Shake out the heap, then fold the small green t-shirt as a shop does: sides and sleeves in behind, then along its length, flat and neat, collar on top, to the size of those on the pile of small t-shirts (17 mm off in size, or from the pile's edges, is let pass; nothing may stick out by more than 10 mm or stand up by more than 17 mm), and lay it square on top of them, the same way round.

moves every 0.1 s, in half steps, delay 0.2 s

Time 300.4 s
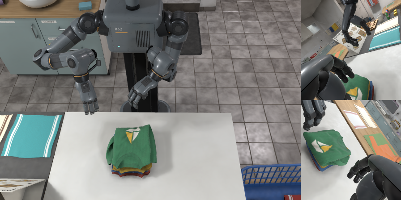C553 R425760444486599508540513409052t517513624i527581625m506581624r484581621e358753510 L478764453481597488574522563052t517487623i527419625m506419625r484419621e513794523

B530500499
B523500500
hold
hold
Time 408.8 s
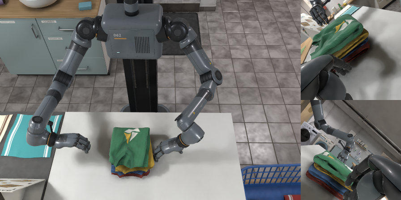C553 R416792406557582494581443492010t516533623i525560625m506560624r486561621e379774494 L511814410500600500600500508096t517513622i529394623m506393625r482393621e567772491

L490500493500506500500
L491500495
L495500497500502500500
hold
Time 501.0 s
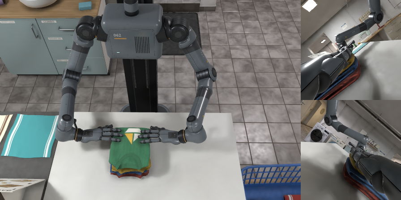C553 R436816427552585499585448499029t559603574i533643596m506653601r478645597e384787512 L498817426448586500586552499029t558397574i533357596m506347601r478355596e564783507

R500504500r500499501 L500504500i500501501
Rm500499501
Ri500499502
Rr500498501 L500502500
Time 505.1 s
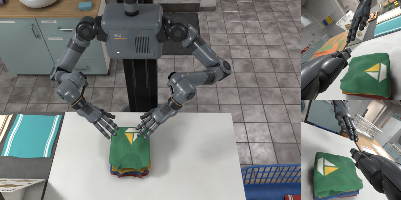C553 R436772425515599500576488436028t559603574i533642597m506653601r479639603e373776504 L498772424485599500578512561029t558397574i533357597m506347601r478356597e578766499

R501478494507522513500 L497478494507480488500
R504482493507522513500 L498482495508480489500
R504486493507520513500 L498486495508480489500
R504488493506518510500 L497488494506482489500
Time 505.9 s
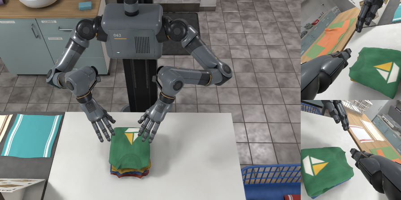C553 R436765423499600508554508416028t559603574i533642597m506653601r478641601e374768491 L498765422502600509556492582029t558397574i533357597m506347601r478356597e575757484

R502500496502508505500e495482488 L499498497503492495500
R501500498503506504500 L499500497502494496500
hold
hold
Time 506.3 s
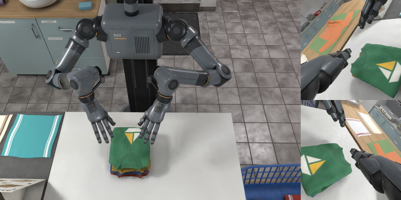C553 R437764422494599511546513412028t559603574i533642597m506653601r478641601e374765488 L498764421506599512549487586029t558397574i533357597m506347601r478356597e573756481

hold
R502500496498496499500
R499500493497494496500
R498500492498492495500
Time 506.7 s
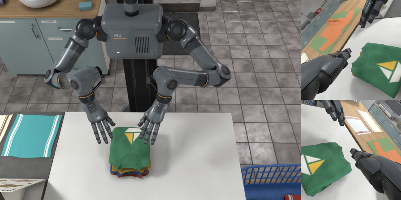C553 R436764422494599512545514412028t559603574i533642597m506653601r478641601e374764488 L497764421507599512547486587029t558397574i533357597m506347601r478356597e573755481

R498502490497490494500
R497502489495488493500
R498504487495486493500
R499506486496484491500
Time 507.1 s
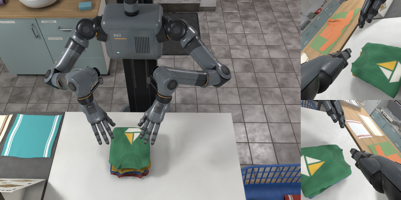C553 R436764420496599510551510414028t559603574i533642597m506653601r478641601e374765488 L497764421507599512548486587029t558397574i533357597m506347601r478356597e573755481

R497510485494484490500
R495512484492482489500
R496514482493480487500
R498518483493480487500
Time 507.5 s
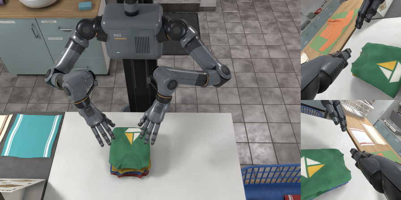C553 R436766417502600506561503421028t559603574i533642597m506653601r478641601e373767491 L498764421507599512548486587029t558397574i533357597m506347601r478356597e573755481

R498520483493480487500
R497522485493480487500
R496526486493480487500
R494526486492480489500
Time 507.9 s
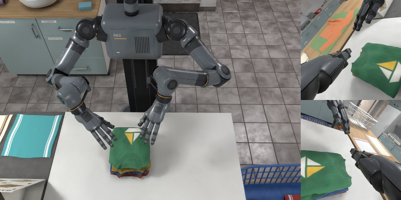C553 R436769413511599501572493431028t559603574i533642597m506653601r478641601e373769493 L497764421507599512548486587029t558397574i533357597m506347601r478356597e573755481

R497528485492480489500
R499530486493480487500
R498532487493480487500
R497532489493480487500
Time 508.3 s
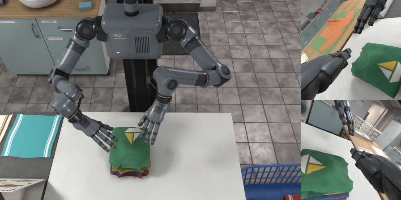C553 R435775409519598498581483444028t559603574i533642597m506653601r478641601e374772495 L497764421507599512548486587029t558397574i533357597m506347601r478356597e573755481

R497534489493480487500
R497538489493480487500
R497538489492480489500
R498538490492480489500
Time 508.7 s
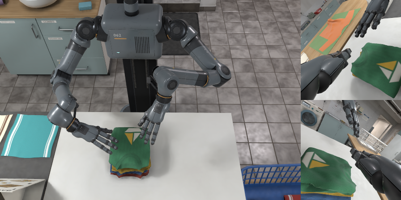C553 R435782406529596496586472458028t559603574i533642597m506653601r478641601e376774496 L497764421507599512548486587029t558397574i533357597m506347601r478356597e573755481

R498540490493478487500
R498542492493478487500
R498542492492480489500
R497544494492480489500
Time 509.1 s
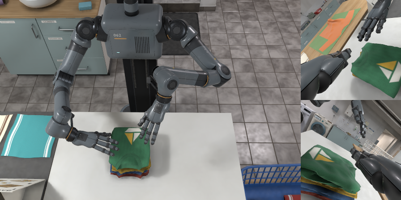C553 R434791404538592496589462474028t559603574i533642597m506653601r478641601e379775494 L497764421507599512548486587029t558397574i533357597m506347601r478356597e573755481

R497544494493480487500
R497540494495482488500
R498538495496484491500
R500538496496490495500
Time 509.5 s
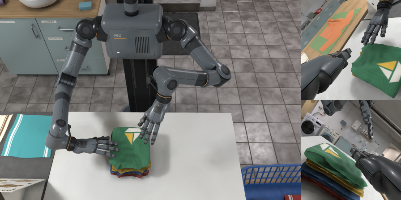C553 R434801402547588498588453490028t559603574i533642597m506653601r478641601e384775490 L497764421507599512548486587029t558397574i533357597m506347601r478356597e573755481

R500538496496496498500
R498538499500498500500
R498536499
R501532498500500500500
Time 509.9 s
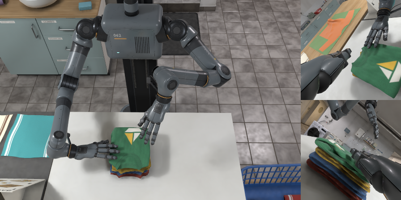C553 R434809401552586499586448499028t559603574i533642597m506653601r478641601e387773486 L498764421507599512548486587029t558397574i533357597m506347601r478356597e573755481

R500526500r500499500
R499516502r500503496
Rr500500499
Rr500504495
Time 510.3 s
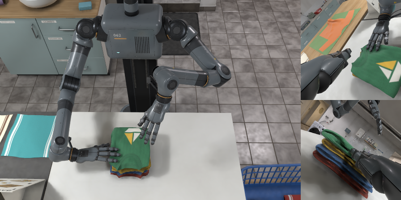C553 R434816401552585500585448499028t559603574i533643596m506653601r478642601e390773484 L497764421507599512548486587029t558397574i533357597m506347601r478356597e573755481

R500504500r500501498
Rr500501497
R500504500r500501496
R500506500
Rm500499501r500503493
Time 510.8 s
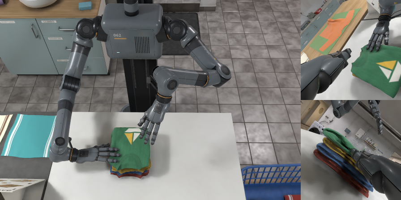C553 R434816401552585499585448499029t559603574i533643596m506653601r478643599e390773484 L497764421507599512548486587029t558397574i533357597m506347601r478356597e573755481

Ri500499502
Rr500502498
Ri500498503r500502500
Ri500499501r500501501
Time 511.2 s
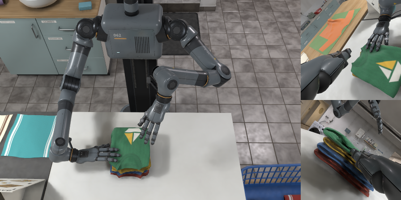C553 R434817401552585499585448499029t559603574i534644595m506654600r478646592e390773484 L497764421507599512548486587029t558397574i533357597m506347601r478356597e573755481

Rm500498502r500498504
Rr500496505
R500504500
R500506500i500500499m500499502
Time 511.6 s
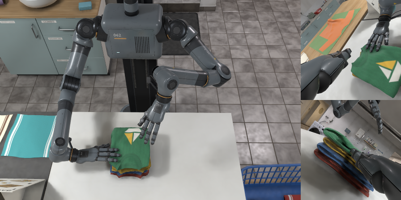C553 R434817401552585499585448499029t559603574i533643596m506653601r478647594e390773484 L497764421507599512548486587029t558397574i533357597m506347601r478356597e573755481

Ri500500498
Ri500500498
Ri500500498
Ri500500498
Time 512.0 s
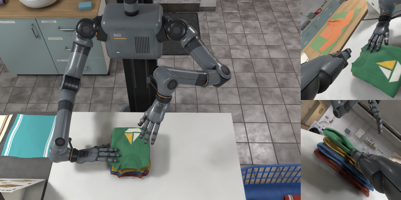C553 R434817401553585499585447499029t559603574i533643596m506653601r478644597e390773484 L497764421507599512548486587029t558397574i533357597m506347601r478356597e573755481

Ri500501496
Ri500502495m500498502
R501504498i500502495
R500504496i500499499r500499501
R500502496i500500499
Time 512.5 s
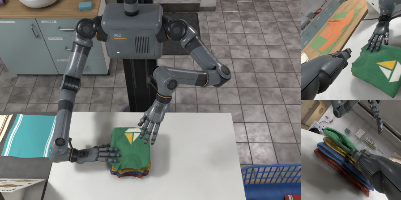C553 R434817401552585499585448499030t559603574i534645592m506653601r478645596e390773484 L497764421507599512548486587029t558397574i533357597m506347601r478356597e573755481

R501502494i500499502
R501502494i500500502
R501502494m500497502r500499501
R501504494i500498504
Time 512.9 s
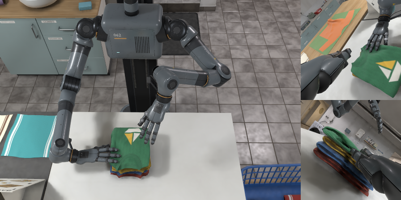C553 R434817400552585499585448499030t559603574i534645591m506653601r478644597e391772483 L497764421507599512548486587029t558397574i533357597m506347601r478356597e573755481

R501504494i499496506r500500501
R502502492i499496506
R502502492i499496505m500497503r500499502
R502504492m500497504
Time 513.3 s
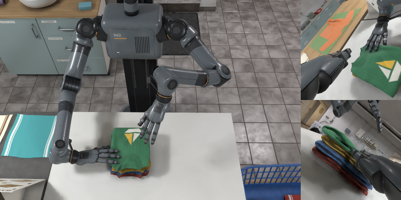C553 R435817399552585499585448500029t559603574i534644595m506652601r478645596e391771482 L497764421507599512548486587029t558397574i533357597m506347601r478356597e573755481

R501504494i500497504m500498503r501500500
R501504494r500501499
Rm500499502
R501504494i500498502
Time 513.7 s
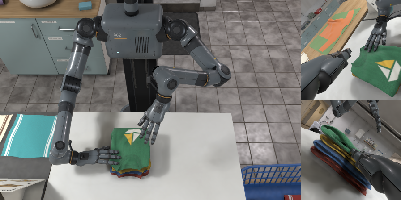C553 R435817398553585499585447500028t559603574i533643596m506652602r478645597e392770480 L497764421507599512548486587029t558397574i533357597m506347601r478356597e573755481

Ri500499501r500500499
hold
Ri500499501m500499501
Ri500499500
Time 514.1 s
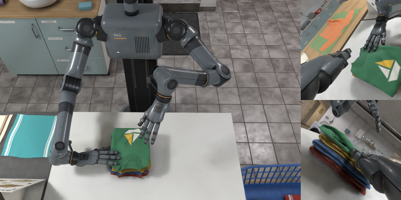C553 R435817398553585499585447500028t559603574i533643597m506652603r478645597e393769479 L497764421507599512548486587029t558397574i533357597m506347601r478356597e573755481

Ri500499500r500501498
R501502498i500499499m500500501r500502497
R501490498i500499499m500501500r500502497
R498478499i500500498r500503495
R497468501i500502496m500501499r500503496
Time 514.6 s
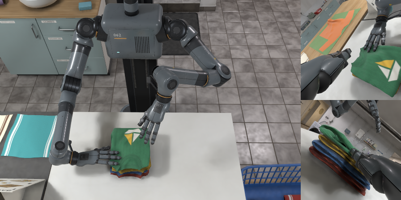C553 R435816398553585499585447500028t559603574i533642598m506652602r478643599e393769479 L497764421507599512548486587029t558397574i533357597m506347601r478356597e573755481

R494462506i500503494m500502497r500502497
R487462516i500503496m500502497 L499498502
R479466523i500502497m500502497
R478476524i500500501m500502498
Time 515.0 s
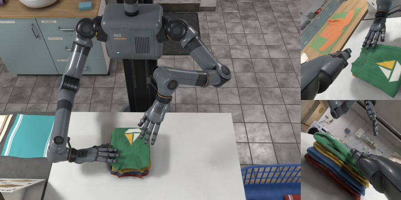C553 R434809398552586499586448499028t559603574i533642597m506653602r478643599e390771482 L498764421506599512547486587029t558397574i533357597m506347601r478356597e573755481

R480484521i500499501
R489492512
Rm500502498
Ri500499500
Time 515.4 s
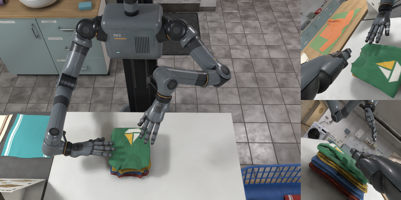C553 R430805403552586499586448499029t559603574i533643597m506653601r478642600e385773487 L497764421507599512548486587029t558397574i533357597m506347601r478356597e573755480

Ri500499500
R504500500
R517500502499500502500i501504495
R531500505
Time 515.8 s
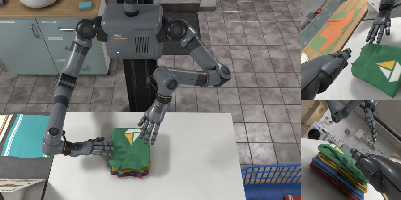C553 R430805403552586500586448499026t559603574i533638602m506654601r478642600e385773488 L497764421507599512548486587029t558397574i533357597m506347601r478356597e573755480

R543502509500500504500
R546506511
R538514514501500503500e503510511
R527522512
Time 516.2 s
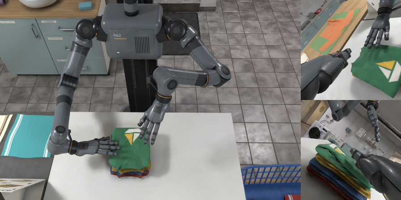C553 R437805405550587499587450499027t559603574i533639601m506654601r478642600e386775489 L497764421507599512548486587029t558397574i533357597m506347601r478356597e573755480

R517534511
R510542507
R503538504
R500526500
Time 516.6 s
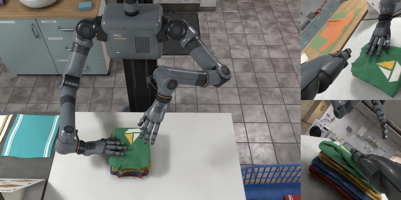C553 R442811407549587500587451499027t559603574i533640601m506654601r478642600e387777491 L497764421507599512548486587029t558397574i533357597m506347601r478356597e573755481

R500514500499500502500i500500499
Rt499500500i500500499r500503496
Ri500501498r500503495
Ri500501497r500503495
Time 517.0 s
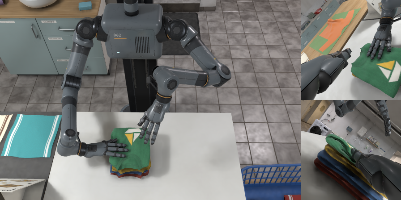C553 R443815407549587499587451499028t558603574i533640600m506654601r478643599e389778491 L497764421507599512548486587029t558397574i533357597m506347601r478356597e573755481

Ri501504492r500504494
Ri500502495r500503495
Ri500503493r500503494
R498504499r500503494
